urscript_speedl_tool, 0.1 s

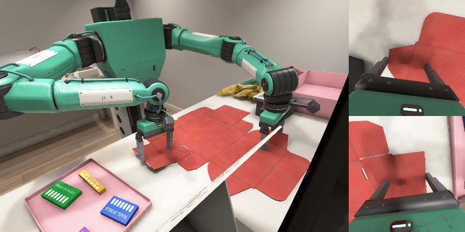R -97 381 483, -11 99 -10, -75 -15 -64, 103. L 306 381 512, 11 99 9, -75 15 -65, 103. Base. Camera 1184, -4 46 89, 100 9 0

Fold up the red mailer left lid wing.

speedl(in_tool([0.007, -0.013, -0.020, -0.40, -0.03, 0.00]), a=5) # right
rq_move(28) # right
speedl(in_tool([0.001, 0.008, -0.019, 0.34, 0.05, -0.01]), a=5) # left
rq_move(27) # left
set_base([0.000, 0.000, 0.00])
